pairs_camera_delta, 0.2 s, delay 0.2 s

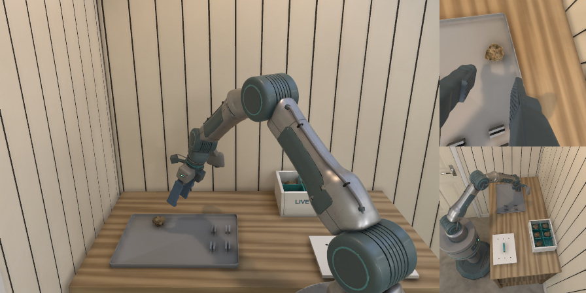R -131 171 1358, -32 77 55, 52 -35 78, 57. Base. Camera 755, -2 -94 -35

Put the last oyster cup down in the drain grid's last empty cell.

position x=-44 y=+28 z=+4 rotation rx=-1.7 ry=+4.4 rz=+3.9 | base forward=+0 left=+0 turn_left=+0.0
